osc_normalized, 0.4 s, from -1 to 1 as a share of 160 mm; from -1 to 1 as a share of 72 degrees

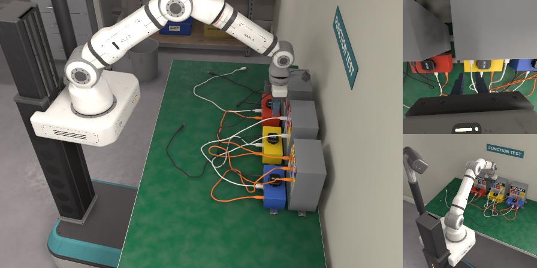R 705 112 156, 1 0 -100, 21 -98 0, 25. Base. Camera 719 -1058 1090, -17 71 -68, 97 23 0

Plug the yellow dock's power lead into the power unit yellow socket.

[-0.531, 0.041, -0.045, 0.000, -0.001, 0.201, 0.54, 0.000, 0.000, 0.000]
